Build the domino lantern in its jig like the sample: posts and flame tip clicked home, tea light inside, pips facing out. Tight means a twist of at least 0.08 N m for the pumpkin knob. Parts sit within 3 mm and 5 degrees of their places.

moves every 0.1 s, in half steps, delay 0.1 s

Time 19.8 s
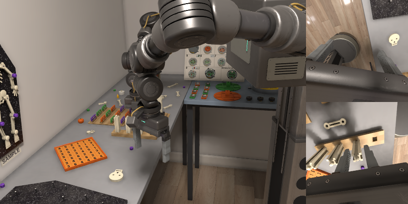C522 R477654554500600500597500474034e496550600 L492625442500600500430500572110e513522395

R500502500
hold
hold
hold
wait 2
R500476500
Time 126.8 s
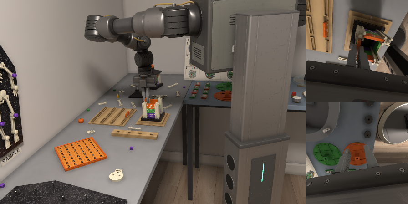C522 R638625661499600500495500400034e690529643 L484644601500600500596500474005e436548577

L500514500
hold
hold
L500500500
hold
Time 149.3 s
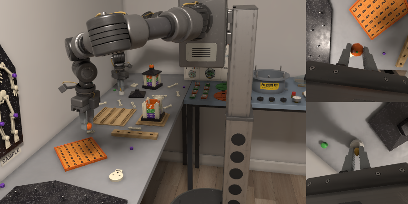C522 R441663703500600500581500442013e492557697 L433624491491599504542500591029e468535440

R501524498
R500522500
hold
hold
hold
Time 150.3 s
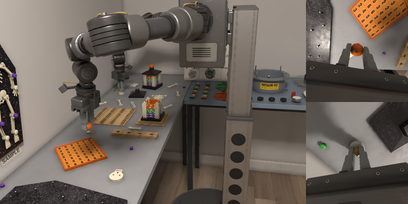C522 R441664703500600500582500442013e492559696 L433624491491599504541500591029e468535440

R501488498
R503474499
R503448499
R502426501
R502406496
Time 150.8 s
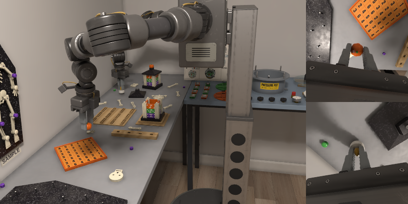C522 R442660703500600500582500442013e493555699 L433624491491600504541500591029e468535440

R505402489498498499500
R517408464498496499500e520430527
R531424435499494497500e520438523 Le498500499
R549448404501490498500e517456519
R558472379500488500500
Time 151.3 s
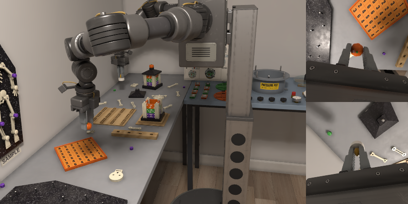C522 R445638697500600500583500444013e498539706 L433624491491600504541500591029e468534440

R565488367498486499500
R566498363498486499500
R566502363499486497500e467502471
R566502363499486497500e457504457
R567500361498486499500e446508443
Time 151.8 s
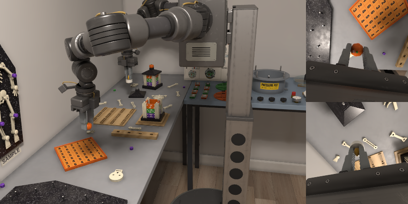C522 R458634669499600500588501453013e497537705 L433624491491600504541500591029e468535440

R566500363498488499500e439514428
R568502360498488499500e434514412
R568504364500486500500e431516395
R566500363500486500500e429502372
R564498364500486500500e433490354
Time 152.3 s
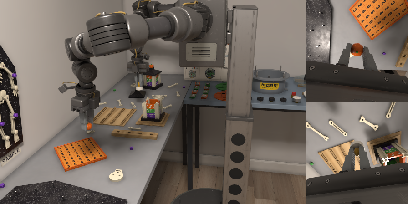C522 R476634631500600500593500464013e482539686 L433624491491600504541500591029e468535440

R563500370499488497500e445492351
R558500384499488497500
R545500417498492499500
R528498447500494500500
R513500477
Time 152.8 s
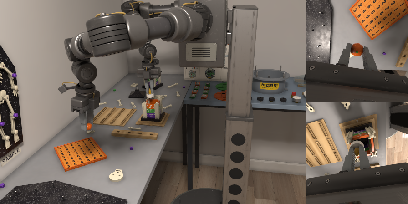C522 R490634602500600500596500474013e470539652 L433624491491600504541500591029e468535440

hold
R500500500
hold
hold
R499510502499500502500 Le503508499
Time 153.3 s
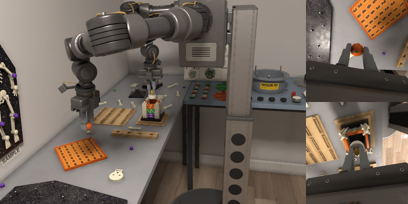C522 R492634599500600500597500475013e469539648 L433624491491600504542500591029e468535440

R499524502
R499540502499502502500
R499548502
R500562500
R500566500
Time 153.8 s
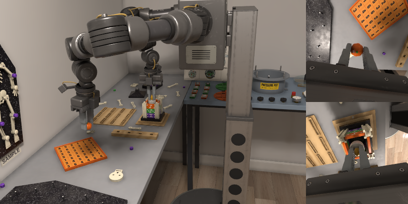C522 R492642599499600500597501474013e469546648 L433624491491600504542500591029e469535440

R500564500
R502558501
R502542501
R500530500
R500518500
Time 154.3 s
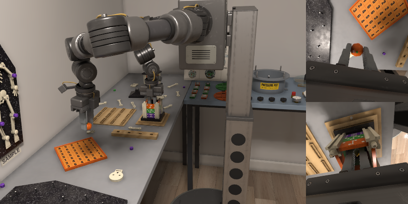C522 R492656599499600500597501474013e471559649 L433624491491600504542500591029e469536440

R500512500
hold
hold
R500502500500500500510
R500502500500500500506
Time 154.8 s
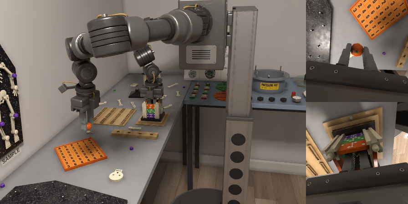C522 R492658599499600500597501474013e471561649 L433624491491600504542500591029e469536440

hold
hold
R500498500
R500486500
R499468502e495468497
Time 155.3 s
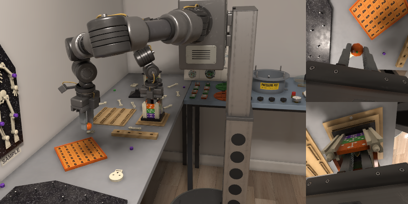C522 R492658599499600500597501474019e471562649 L433624491491600504542500591029e469536440

R500438500e488442501
R500418500e487424498
R502420501
R501434503500500500522
R497460514
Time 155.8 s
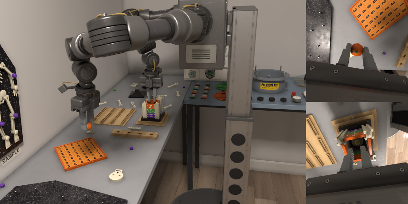C522 R492642599499600500597501474019e469548648 L433624491491600504541500591029e468535440

R492484534500498500500
R484496566
R475500597498496499500
R470500621499494497500
R469502632501494498500
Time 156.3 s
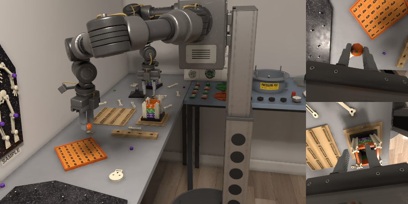C522 R488638613499600499597501476041e472543663 L433624491491600504542500591029e469535440

R468500635500494500500e566480639
R469502632
R469506634500496500500
R468516631502494501500
R468528635502494501500e578504587
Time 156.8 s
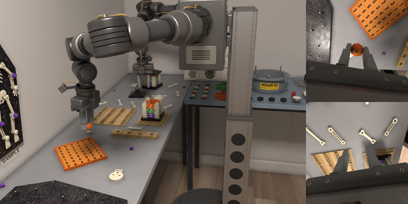C522 R480639646500600499598500480041e489540696 L433624491491600504542500591029e469536440

R469538634500494500500
R467542633500494500500
R467544633502494501500
R469542627502494501500
R471538615
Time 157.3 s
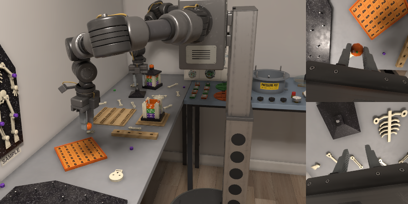C522 R472649679500600499599500485041e507543713 L433624491491600504541500591029e469536440

R480528583500496500500e524524514
R487518554e514518507
R495508524 Le501504498
hold
R500500500502500501500
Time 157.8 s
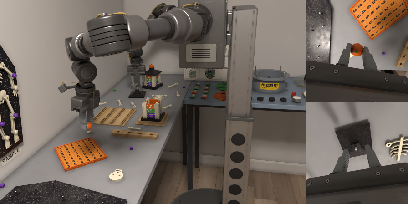C522 R469654695500600499599499487041e512547717 L433624491491600504541500591029e468535440

hold
hold
R496500498
R495500496
R494506495502500501500
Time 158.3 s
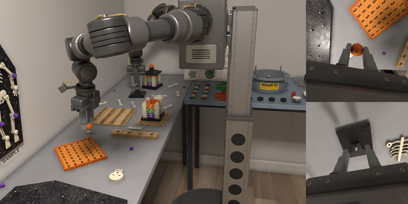C522 R468654695500600500599500487041e512548717 L433624491491600504542500591029e469536440

R495516496
R498526499
R500530500
R500528500
R500522500
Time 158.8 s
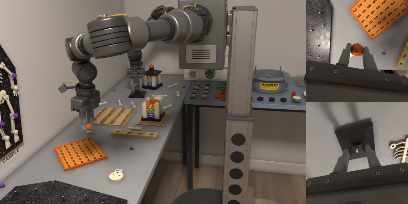C522 R467659694500600500599500487041e511551715 L433624491491600504542500591029e469536440

R500514500
R500510500500500500460
hold
hold
hold
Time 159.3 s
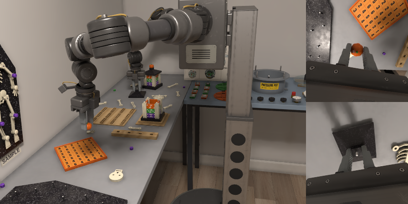C522 R467662694500600500599500487024e510553715 L433624491491600504542500591029e469536440

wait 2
R500488500
R500474500
R500446500e506462510
R502424496e510448512
R504406487500502500500e514438513
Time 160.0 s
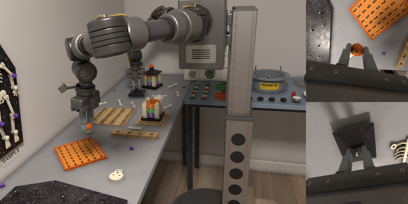C522 R467658694500600500599500487023e511550716 L433624491491600504541500591029e469536440

R509402467
R519410434500502500500
R524424405500504500500
R531450382
R531472371499506497500e442488459
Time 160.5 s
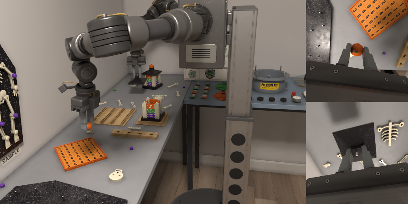C522 R471636683499600501599501485023e512537717 L433624491491600504541500591029e469536440

R534490365499506497500e426494442
R533496367498506499500
R534500365498506499500
R536500366498506499500
R536500366500506500500
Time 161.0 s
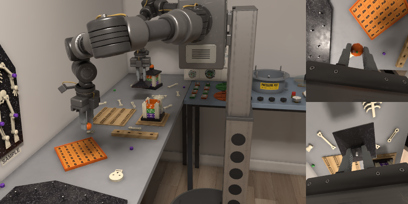C522 R478632651500600500598500481023e494537702 L433624491491600504542500591029e469536440

R535498364e415502372 Le501500498
R534498365500506500500e419480354
R533498367498506499500e434482348
R534498374498506499500e450494356
R532500389498504499500e466506373
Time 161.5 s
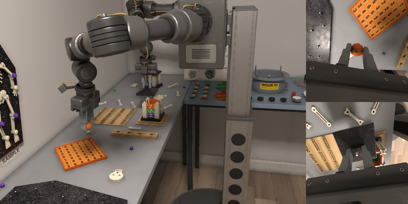C522 R487632618500600500597501476023e474536670 L432624491491600504541500591029e468535440

R522498417500504500500
R515498447
R507498477
hold
hold
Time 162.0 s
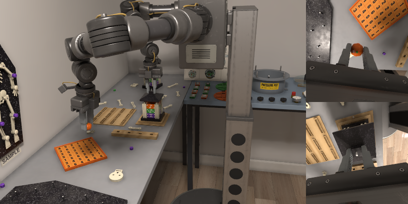C522 R492632599500600501596500473023e469537648 L433624491491600504542500591029e469535440

hold
hold
R501504498498500499500
R501510498
R502514501
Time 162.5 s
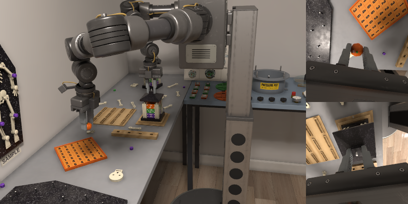C522 R492633599500600500596500473023e469537648 L433624491491600504542500591029e469535440

R502516501
R500514500
R500512500
hold
hold
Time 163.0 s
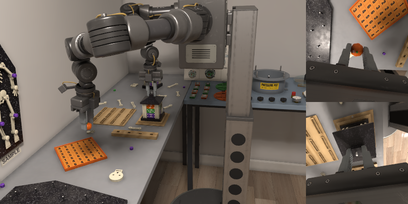C522 R492636599500600500596500473023e469541648 L433624491491600504541500591029e469535440

hold
R500504500497500501513 L503500508500510500500
R500500500 L507500517497526501500
R500480500 L516500530495550502500
R499454502 L523498544492570503500
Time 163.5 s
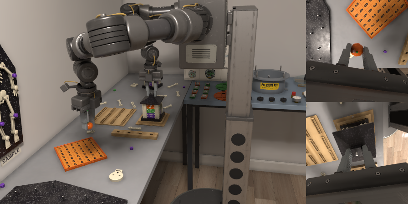C522 R492636598500600500596500473027e469541648 L433624492491600504548501588029e468535440

R499432506500500500500 L529498554492588503500
R500432513 L531498560491596505500
R496454540 L533498560491598505500e465492536
R490482571 L533500560492598503500e462490542
R483498608 L531500560492598503500e463492549
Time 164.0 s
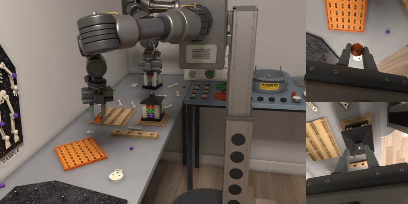C522 R491623603500600499596500473036e470529653 L441624506490599504596508525029e460535448

R479502634 L531500564492600503500
R479502650e572492668 L532498562491600505500
R480498652 L533496560491600505500
R480500651 L536500559491600505500e457480575
R479500650 L534502559491600505500e459478580
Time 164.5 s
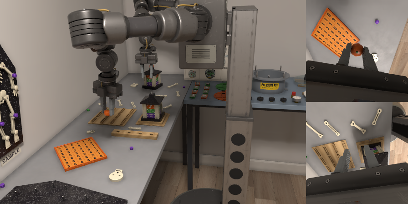C522 R487623633500600499596500474036e484527688 L448624520491599504586510451029e451533461

R476498651 L531498560491600505500e463482582
R477502649 L533500560492598503500e468498576
R479506643 L533500560492600503500e471502579
R483508627 L533500560492600503500e473504583
R487510596 L532500558491600505500e477492593
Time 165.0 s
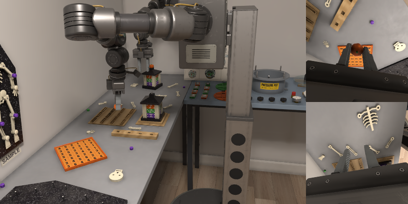C522 R481624673500600499596499473036e512528716 L457624536491600504510505401029e442530481

R490510562 L532500558491600505500e482478602
R495508529 L532500558491600505500e486482598
L531502560492598503500e491494591
L532504558492600503500
R499498497 L532504558492600503500
